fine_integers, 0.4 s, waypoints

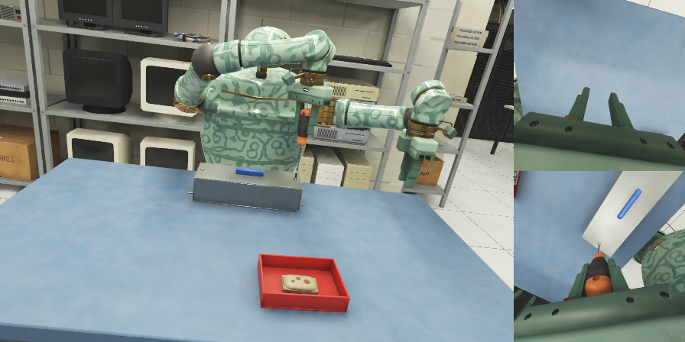R 418 129 229, 1 1 -100, -65 -76 -1, 31. L 520 399 150, -1 0 -100, 100 -1 -1, 36. Base. Camera 1376 -26 463, -93 4 -36, 0 99 12
41752,12913,22877,-29389,10849,-45,3146,51969,39920,14981,-22316,-22089,99,3564,0,0,0

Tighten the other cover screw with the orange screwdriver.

41939,13077,22616,-23871,20269,43,16,51972,39925,14982,-22316,-22089,101,3564,-9,-5,1
